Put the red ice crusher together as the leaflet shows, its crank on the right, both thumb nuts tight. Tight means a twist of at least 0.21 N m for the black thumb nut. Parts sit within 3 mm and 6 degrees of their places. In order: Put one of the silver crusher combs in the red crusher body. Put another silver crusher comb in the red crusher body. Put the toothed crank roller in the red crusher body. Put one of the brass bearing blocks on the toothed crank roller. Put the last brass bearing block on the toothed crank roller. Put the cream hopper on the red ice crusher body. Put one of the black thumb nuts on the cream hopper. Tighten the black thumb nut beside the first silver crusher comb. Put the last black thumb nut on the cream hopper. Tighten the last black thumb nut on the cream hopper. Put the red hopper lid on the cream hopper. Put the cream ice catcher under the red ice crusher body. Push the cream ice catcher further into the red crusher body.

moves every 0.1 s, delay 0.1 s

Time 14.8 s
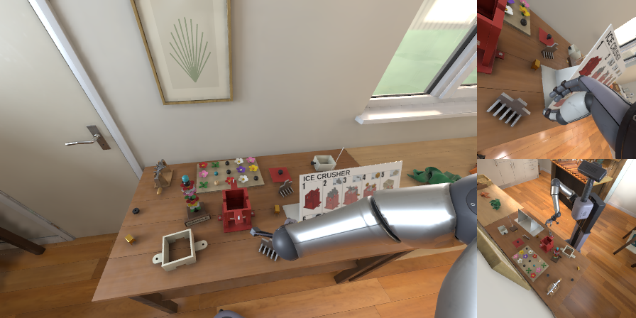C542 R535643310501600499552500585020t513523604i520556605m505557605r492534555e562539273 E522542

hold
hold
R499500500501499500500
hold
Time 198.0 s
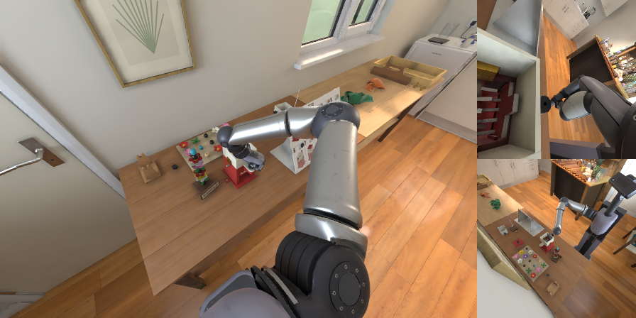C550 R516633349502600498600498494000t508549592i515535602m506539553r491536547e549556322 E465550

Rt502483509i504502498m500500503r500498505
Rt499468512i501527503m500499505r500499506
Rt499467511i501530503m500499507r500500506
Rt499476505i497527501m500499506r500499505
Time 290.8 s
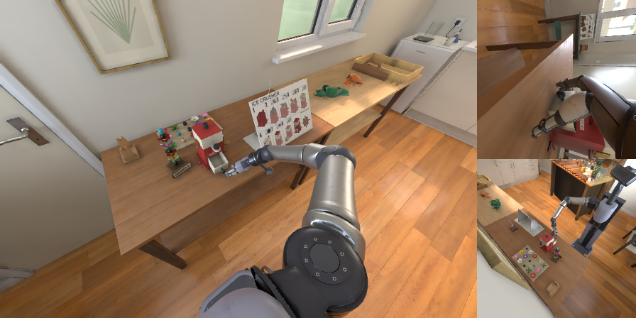C550 R496665370461581543418491443080t513489603i520590604m505590605r492533555e562585318 E465550

R487498517
R486498519
R486498519
R486498520
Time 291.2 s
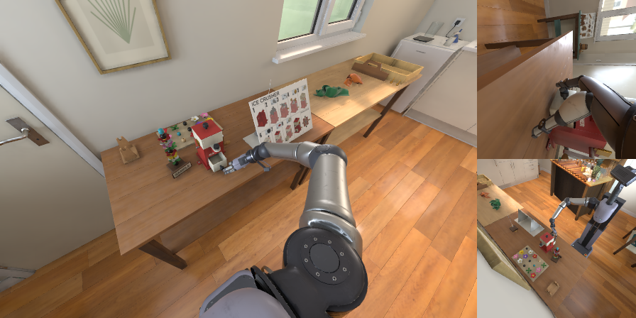C550 R492665376461581543418490443080t513489603i520590604m505590605r492533555e556587321 E465550

R486498519
R486498519
R488498516
R490498513
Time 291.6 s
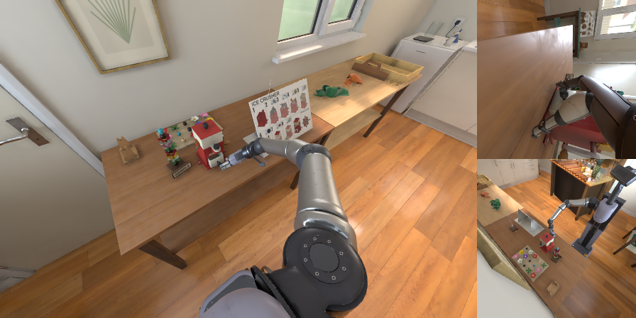C550 R488664382461582543418490443080t513489603i520590604m505590605r492533555e548589323 E465550

R492498509
R493499507
R496499504
hold
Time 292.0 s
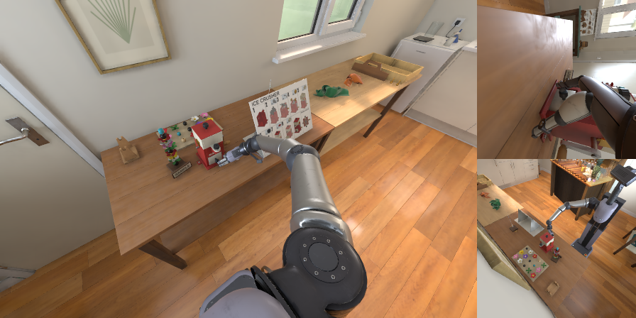C550 R485664386461582543418490443080t513489603i520590604m507590605r492533555e543591324 E465550

Rm498500501
R498499501
hold
Rm497500501
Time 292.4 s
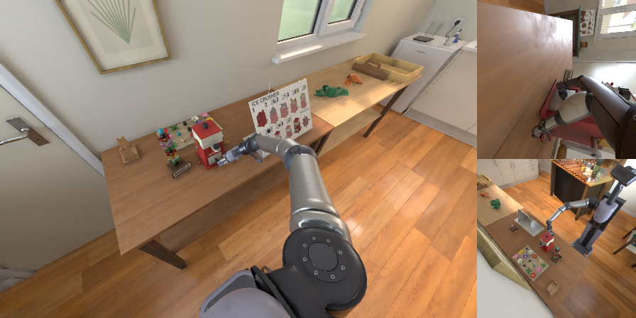C550 R485664386461581543419491443080t513489603i520590604m507590605r492533555e542591324 E465550

R502499496
R508497487m496499500
R517491476
R524481465m499500500
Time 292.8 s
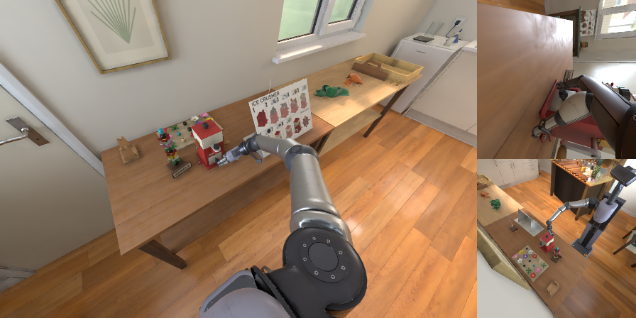C550 R486664384461582543418491443080t513490603i520590604m504589606r492533555e548588323 E465550

R526468462m501500500
R522456465500500500500m502500500
R516452472
R511455480
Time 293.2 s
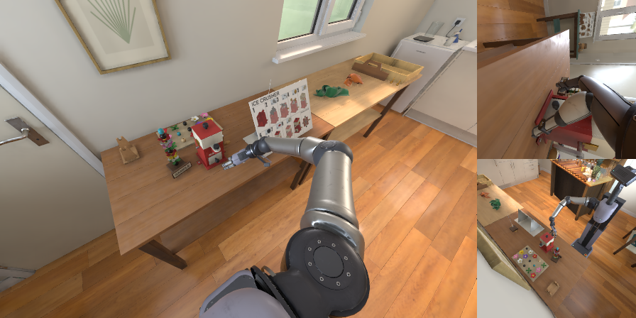C550 R494654373461581544418491444080t513489603i520590604m505589606r492533555e566579317 E465550

R507467487
R503481493
R501492497
hold
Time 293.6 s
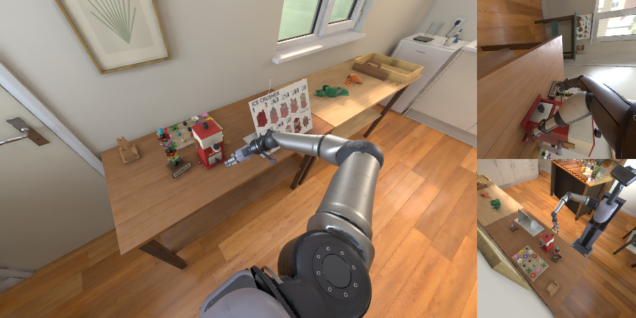C550 R497644369461581543418491443080t513489603i520590604m505589606r492533555e571576313 E465550

hold
hold
hold
hold
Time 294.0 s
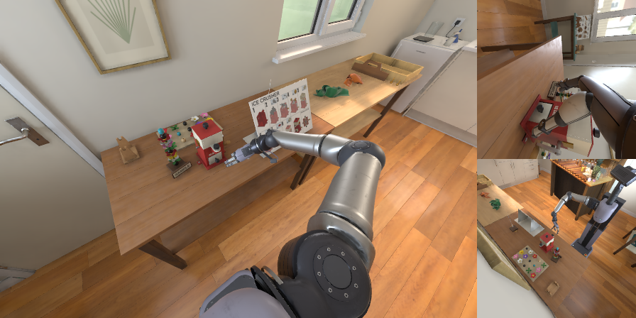C550 R497643369461581543418491443080t513489603i520590604m505589606r492533555e572576313 E465550

hold
hold
hold
hold
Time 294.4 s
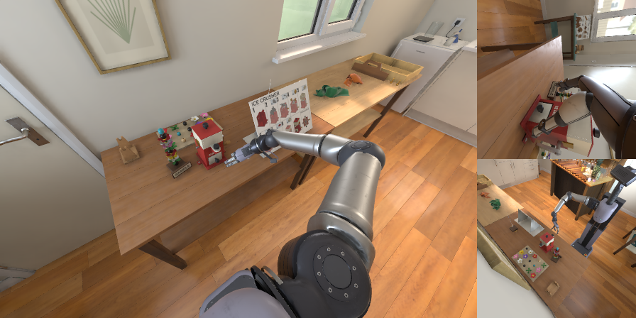C550 R497643369461582543418491443080t513489603i520590604m505589606r492533555e572576313 E465550

done
